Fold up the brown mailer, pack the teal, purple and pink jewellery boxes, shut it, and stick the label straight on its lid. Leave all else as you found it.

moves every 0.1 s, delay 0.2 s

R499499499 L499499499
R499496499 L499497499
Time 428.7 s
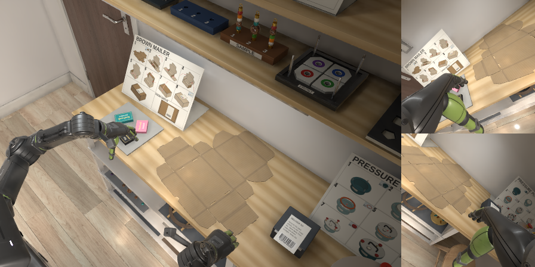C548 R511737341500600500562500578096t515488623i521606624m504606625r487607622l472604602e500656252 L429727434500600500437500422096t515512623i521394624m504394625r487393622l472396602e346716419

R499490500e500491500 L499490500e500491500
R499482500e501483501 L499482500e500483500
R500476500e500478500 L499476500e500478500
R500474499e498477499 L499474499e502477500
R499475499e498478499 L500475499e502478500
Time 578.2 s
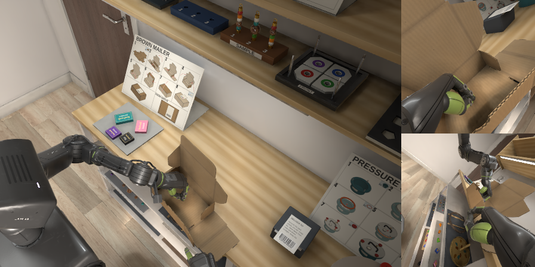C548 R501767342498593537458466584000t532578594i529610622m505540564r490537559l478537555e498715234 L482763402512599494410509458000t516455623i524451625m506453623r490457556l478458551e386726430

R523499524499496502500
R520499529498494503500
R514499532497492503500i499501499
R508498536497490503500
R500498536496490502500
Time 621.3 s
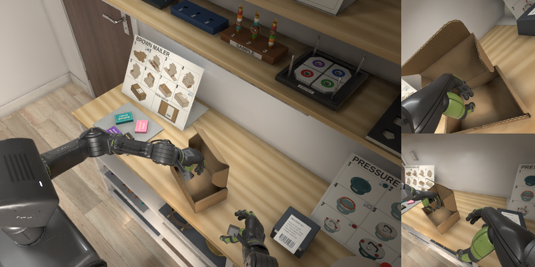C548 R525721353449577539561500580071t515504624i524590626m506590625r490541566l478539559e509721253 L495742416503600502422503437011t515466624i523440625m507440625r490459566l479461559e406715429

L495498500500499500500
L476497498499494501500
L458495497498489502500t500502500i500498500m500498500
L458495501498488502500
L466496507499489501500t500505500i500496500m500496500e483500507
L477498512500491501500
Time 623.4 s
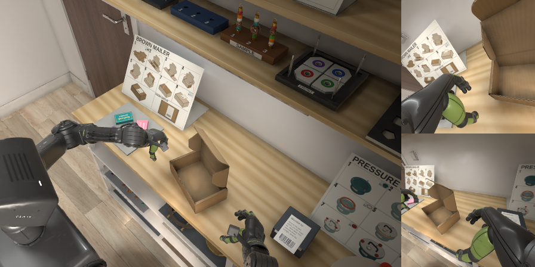C548 R525721353449577539561500580071t515504624i524590626m506590625r490541566l478539559e509721253 L458740441500600500463500407055t515488624i523418625m507418625r490459566l479461559e378715437

L473502531500489500500
L468504538500488500500t500503500i500497500m499497500
L466504541500487500500e471491503
L465504541501487500500t500503500i500498500m500498500
L465504541501487500500
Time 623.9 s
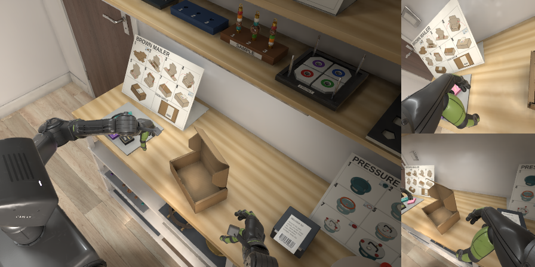C548 R525721353449577539561500580071t515504624i524590626m506590625r490541566l478539559e509721253 L442742461500600500485500401064t515493624i523414625m506413625r490459566l479461559e364712438

L465504541500487500500t500502500i500497500m500497500
L466503541500487500500i500498500m500498500
L465504541500486500500t500502500i500497500m500497500
L465504541501486500500
L466504540501487500500t500503500i500498500m500498500
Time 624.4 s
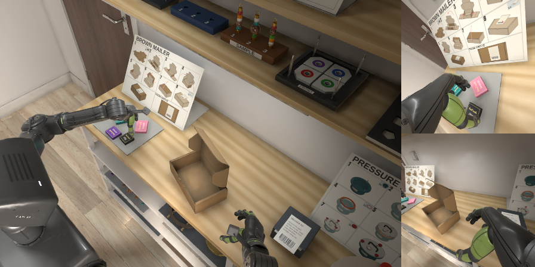C548 R525721353449577539561500580071t515504624i524590626m506590625r490541566l478539559e509721253 L425745482500600499508499400070t515495624i523411625m506411625r490459566l479461559e353709438

L466504541501487500500e494493501
L468503537500488501500i500499500m500499500
L480501522500493500500
L493499507501497500500
L499499499
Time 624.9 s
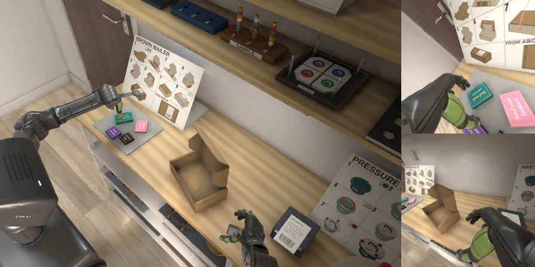C548 R525721353449577539561500580071t515504624i524590626m506590625r490541566l478539559e509721253 L409747501500600499529499404074t514498624i524409625m506408625r490459566l479461559e350707438

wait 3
L500499499
hold
hold
L500499499
hold
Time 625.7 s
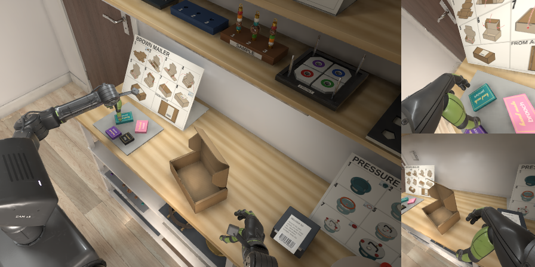C548 R525721353449577539561500580071t515504624i524590626m506590625r490541566l478539559e509721253 L409747501500600500529500404075t514498624i524409625m506408625r490459566l479461559e350707438

L500499499
L500499498
R500499497 L500499497 B501501500
R500499496 L500499496 B502503500
R501499495 L500499496 B503504500
R501499494 L501499495 B503505500
R501499492 L501499492 B504506500
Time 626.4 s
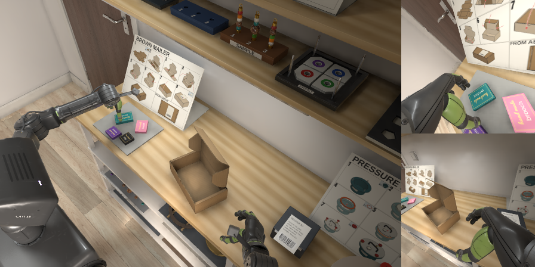C548 R525721353449577539561500580071t515504624i524590626m506590625r490541566l478539559e509721253 L409747501500600500529500404075t514498624i524409625m506408625r490459566l479461559e350707439

R501499491 L501498490 B505508500
R501499490 L501498490 B505509500
R502499488 L502499489 B506510500
R502499487 L502500488 B506510501
R503499487 L503499487 B507511501
